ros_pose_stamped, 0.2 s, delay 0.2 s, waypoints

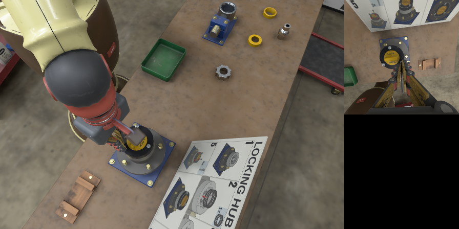R 454 -373 185, 0 -2 -100, -21 -98 2, 4. Camera 629 -487 726, -13 38 -91, 94 35 1
pose: {position: {x: 0.4545, y: -0.3733, z: 0.1848}, orientation: {x: 0.994, y: -0.107, z: 0.001, w: 0.009}}
gripper: {position: 0.0040}

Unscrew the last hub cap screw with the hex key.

pose: {position: {x: 0.4538, y: -0.3714, z: 0.1848}, orientation: {x: 0.987, y: -0.163, z: 0.000, w: 0.008}}
gripper: {position: 0.0000}
